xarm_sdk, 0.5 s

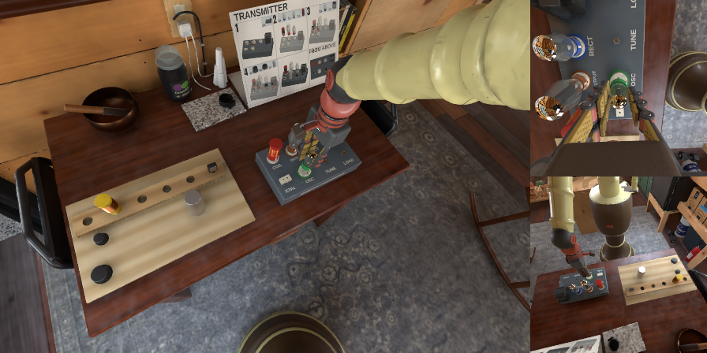R 688 -63 132, 0 0 -100, -96 -30 0, 29. Camera 381 184 707, 42 -17 -89, -19 -98 10
arm.set_servo_cartesian([688.3, -63.4, 131.9, 179.9, -0.1, -72.8])
arm.set_gripper_position(184)

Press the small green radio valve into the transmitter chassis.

arm.set_servo_cartesian([689.3, -64.5, 119.0, 179.8, -0.1, -72.8])
arm.set_gripper_position(3)
